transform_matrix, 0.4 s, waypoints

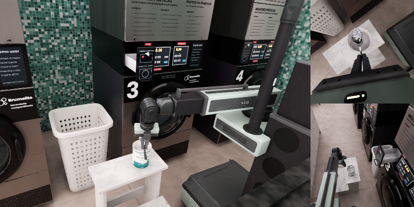R 220 608 677, 23 -9 -97, -37 -93 0, 7. Camera -522 1054 1331, 75 -50 -43, -52 -85 8
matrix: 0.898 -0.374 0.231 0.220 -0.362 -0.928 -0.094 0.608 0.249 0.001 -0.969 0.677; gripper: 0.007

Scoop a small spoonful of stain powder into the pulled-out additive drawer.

matrix: 0.894 -0.374 0.248 0.220 -0.360 -0.928 -0.102 0.607 0.268 0.002 -0.963 0.678; gripper: 0.000
